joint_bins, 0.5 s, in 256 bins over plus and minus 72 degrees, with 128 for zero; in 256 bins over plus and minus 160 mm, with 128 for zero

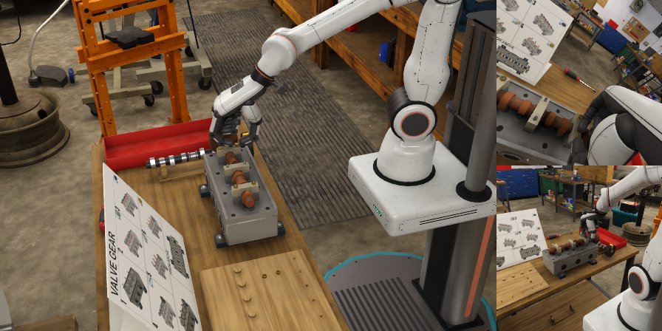R joints 17 -13 132 3 29 -23, 515 -98 151, -1 1 -100, 99 -17 -1, 2, tips 24 50 155, 25 84 157, 9 62 105, -14 58 93, -31 56 82. Torso joints 472. Base. Camera 758 1172 958, -17 -81 -56, -97 24 -5

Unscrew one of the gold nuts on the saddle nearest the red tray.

114 128 128 63 139 220 3 128 128 128 128 128 128 128 128 128 128 127 129 128 128 129 128 128 128 128
